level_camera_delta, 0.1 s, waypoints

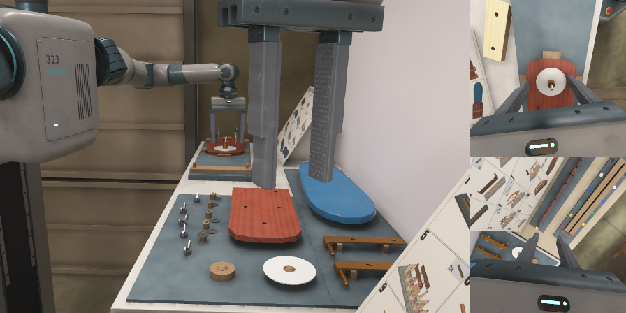R 53 92 326, 0 100 0, -91 0 -41, 48. L -23 299 1465, 0 100 0, -99 0 -13, 101. Base. Camera 360, 0 24 97, 100 -2 0

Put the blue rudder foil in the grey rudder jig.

R531530562500487500465 L544489448500500501527 B500500500
